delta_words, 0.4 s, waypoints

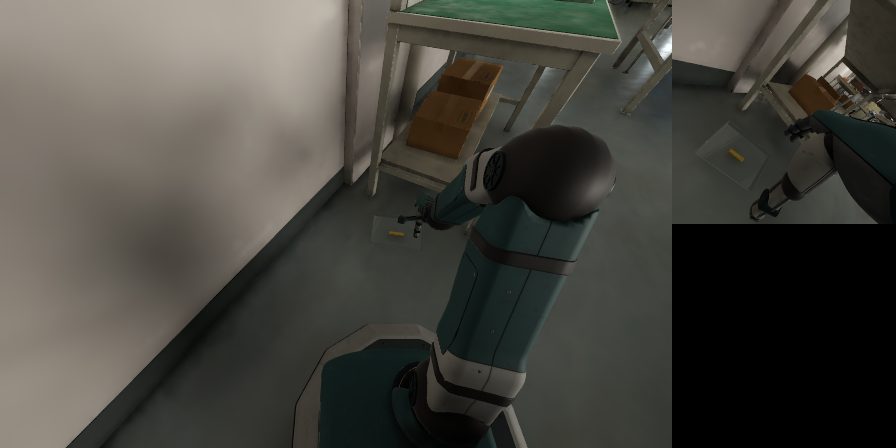R 273 633 552, 4 98 17, 22 -17 96, 96, tips 15 -12 123, 21 105 124, 4 106 125. Base. Head 0 50. Camera 972, 0 77 64, 100 0 0

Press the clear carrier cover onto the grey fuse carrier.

R right 4 down 37 away 44 tipaway 2 ccw 1 tipright 1 close 27t500519502i500481502m500482500 E500500
